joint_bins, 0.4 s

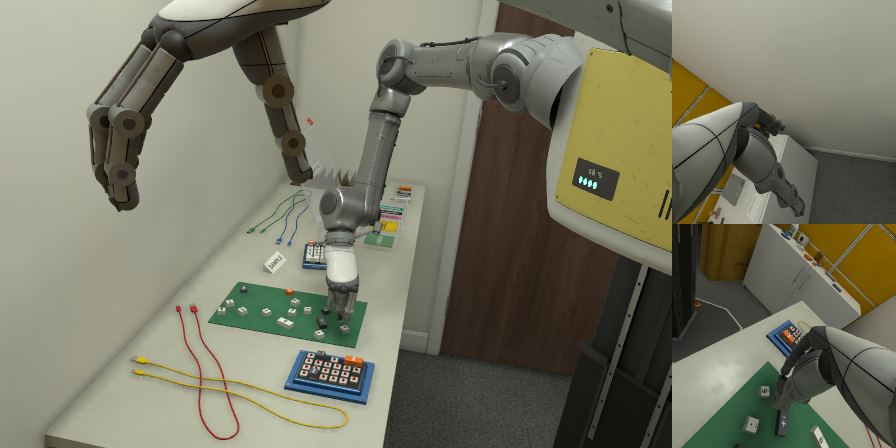R joints -17 87 -55 103 -13 18 37, 239 -469 54, 0 -2 -100, 43 90 -2, 1, tips 18 38 123, 19 63 124, 7 49 68, -11 46 61. L joints 90 42 -59 106 64 -97 78, 675 35 576, 0 0 -100, -100 0 0, 104, tips 9 10 133, 25 -112 135, 6 -113 135, -11 -113 131. Torso joints 883. Base. Camera 784 388 697, -47 -79 -39, -87 48 7

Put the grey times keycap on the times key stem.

218 117 69 104 36 182 165 0 128 128 128 128 128 128 128 128 128 128 128 128 128 128 128 128 128 128 128 255 128 128 128 128 128 128 128 128 128 128 128 128 127 128 128 128
